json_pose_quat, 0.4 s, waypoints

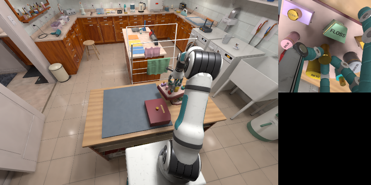R 616 -257 186, -1 1 -100, -28 -96 -1, 17, tips 0 -16 145, 89 -29 145, 10 14 146, -9 14 146, -89 -29 145. Base. Camera 20 170 839, 64 -12 -76, -19 -98 0
{"arm": {"position": [0.616, -0.257, 0.186], "rotation": [0.004, -0.990, 0.143, 0.004], "gripper": 0.017, "thumb": [0.000, -0.016, 0.145], "index": [0.089, -0.029, 0.145], "middle": [0.010, 0.014, 0.146], "ring": [-0.009, 0.014, 0.146], "little": [-0.089, -0.029, 0.145]}, "base": [0.000, 0.000, 0.000]}

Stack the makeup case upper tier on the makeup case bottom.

{"arm": {"position": [0.598, -0.345, 0.176], "rotation": [-0.002, -0.974, 0.227, 0.003], "gripper": 0.003, "thumb": [0.000, 0.011, 0.125], "middle": [-0.006, -0.009, 0.128], "ring": [0.007, -0.009, 0.127]}, "base": [-0.001, 0.000, 0.000]}
